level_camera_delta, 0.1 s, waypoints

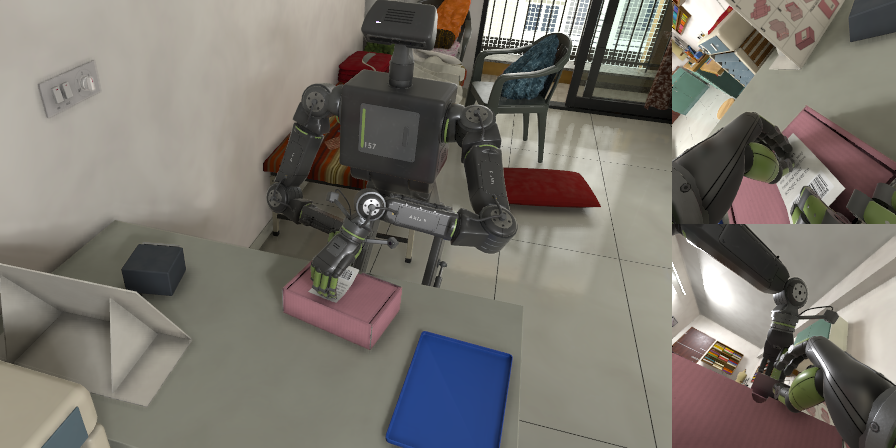R 42 817 1077, -25 20 -95, -11 -98 -18, 21, tips 15 32 123, 24 68 126, 6 68 125, -10 41 63, -22 40 57. L -1 834 1011, -2 100 7, 74 -3 67, 7, tips 15 -35 124, 21 -57 125, 4 -57 124, -12 -59 122, -28 -61 109. Base. Camera 1703, 1 55 84, 100 -3 0

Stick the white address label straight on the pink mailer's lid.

R501507500501500500525t501477501i500502500m500501500r500500502l500500500 L501510502502500498504t500500501i501496500m500493504r500500500l500500500 B500500500
